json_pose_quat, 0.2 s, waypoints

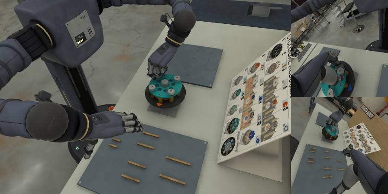R 540 -359 192, 0 0 -100, 34 94 0, 96, tips 15 -26 115, 21 119 115, 4 121 117, -12 121 113, -28 117 92. L 482 2 113, 0 0 -100, 47 88 0, 16, tips 12 -31 124, 24 -63 125, 6 -62 124, -10 -43 56, -22 -42 51. Base. Camera 830 -570 707, -41 55 -73, 85 51 -9
{"right": {"position": [0.540, -0.359, 0.192], "rotation": [0.000, 0.173, 0.985, 0.000], "gripper": 0.096, "thumb": [0.015, -0.026, 0.115], "index": [0.021, 0.119, 0.115], "middle": [0.004, 0.121, 0.117], "ring": [-0.012, 0.121, 0.113], "little": [-0.028, 0.117, 0.092]}, "left": {"position": [0.482, 0.002, 0.113], "rotation": [0.001, -0.240, -0.971, 0.001], "gripper": 0.016, "thumb": [0.012, -0.031, 0.124], "index": [0.024, -0.063, 0.125], "middle": [0.006, -0.062, 0.124], "ring": [-0.010, -0.043, 0.056], "little": [-0.022, -0.042, 0.051]}, "base": [0.000, 0.000, 0.000]}

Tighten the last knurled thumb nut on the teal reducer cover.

{"right": {"middle": [0.004, 0.120, 0.117]}, "left": {"position": [0.482, 0.002, 0.114], "rotation": [0.001, -0.360, -0.933, 0.000], "gripper": 0.015, "index": [0.024, -0.064, 0.125], "little": [-0.021, -0.041, 0.051]}, "base": [0.000, 0.000, 0.001]}
